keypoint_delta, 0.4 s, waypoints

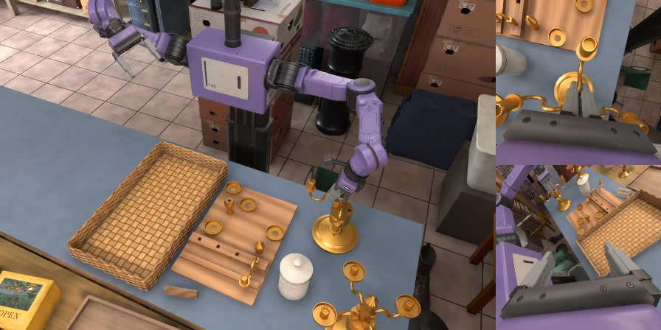R -334 667 1100, 61 66 -45, -73 24 -64, 94. L 266 910 754, -32 94 13, 40 1 92, 9. Base. Camera 1101, 0 72 70, 100 -1 0

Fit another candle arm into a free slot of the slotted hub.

R500500500 L499509500499500493506500509 B500500501
